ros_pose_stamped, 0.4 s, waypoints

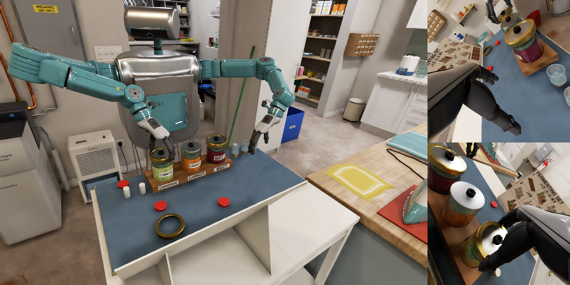R 405 -129 1043, 1 0 -100, 90 43 1, 85, tips 15 -5 125, 21 95 126, 4 95 125. L 503 261 1024, 0 -1 -100, -27 96 -1, 96, tips 15 13 123, 21 -106 124, 4 -107 125. Base. Camera 1086 -331 1480, -74 46 -49, 51 86 4
right_pose: {position: {x: 0.4054, y: -0.1293, z: 1.0432}, orientation: {x: 0.532, y: 0.847, z: 0.004, w: 0.003}}
right_gripper: {position: 0.0847}
right_thumb: {thumb_x: 0.0146, thumb_y: -0.0049, thumb_z: 0.1248}
right_index: {index_x: 0.0211, index_y: 0.0950, index_z: 0.1256}
right_middle: {middle_x: 0.0041, middle_y: 0.0946, middle_z: 0.1251}
left_pose: {position: {x: 0.5026, y: 0.2610, z: 1.0240}, orientation: {x: 0.134, y: -0.991, z: 0.003, w: 0.002}}
left_gripper: {position: 0.0960}
left_thumb: {thumb_x: 0.0154, thumb_y: 0.0126, thumb_z: 0.1228}
left_index: {index_x: 0.0208, index_y: -0.1060, index_z: 0.1240}
left_middle: {middle_x: 0.0037, middle_y: -0.1067, middle_z: 0.1249}
base: {forward: 0.0000, left: 0.0000, turn_left: 0.000}

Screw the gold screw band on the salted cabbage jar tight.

right_pose: {position: {x: 0.4046, y: -0.1292, z: 1.0342}, orientation: {x: 0.532, y: 0.847, z: 0.004, w: 0.003}}
right_gripper: {position: 0.0665}
right_thumb: {thumb_x: 0.0173, thumb_y: 0.0400, thumb_z: 0.1234}
right_index: {index_x: 0.0200, index_y: 0.0652, index_z: 0.1251}
right_middle: {middle_x: 0.0047, middle_y: 0.0802, middle_z: 0.1241}
left_pose: {position: {x: 0.5025, y: 0.2611, z: 1.0241}, orientation: {x: 0.134, y: -0.991, z: 0.003, w: 0.001}}
left_thumb: {thumb_x: 0.0154, thumb_y: 0.0126, thumb_z: 0.1233}
left_index: {index_x: 0.0208, index_y: -0.1064, index_z: 0.1239}
left_middle: {middle_x: 0.0046, middle_y: -0.1073, middle_z: 0.1247}
